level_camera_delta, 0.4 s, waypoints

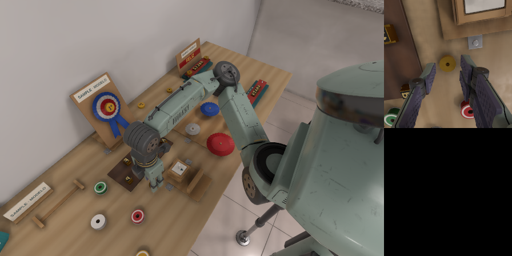R -105 681 313, 0 100 0, 73 0 -68, 37. Base. Camera 1586, 3 78 63, 100 -4 0

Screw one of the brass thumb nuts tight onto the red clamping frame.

R499525500
